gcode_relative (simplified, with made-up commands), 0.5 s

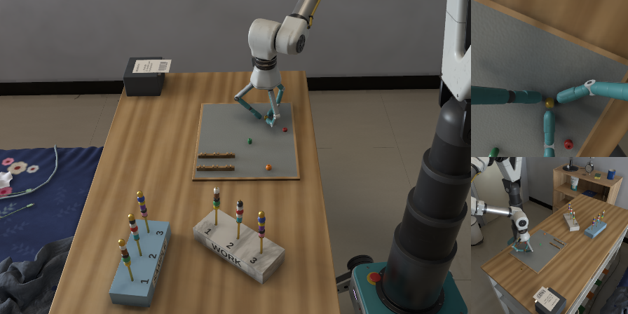R 385 -360 790, -1 0 -100, -97 26 1, 23, tips 0 -18 168, 16 9 167, -16 9 168. Base. Camera 552 836 1729, -4 -75 -66, -100 9 -4

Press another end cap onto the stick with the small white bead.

G91 G1 X0.0 Y0.0 Z0.0 A0.0 B0.0 C0.0 S10.6
M100 (thumb) 0.0 7.8 -0.1
M100 (index) -7.0 -4.5 0.9
M100 (middle) 5.0 -3.7 0.1
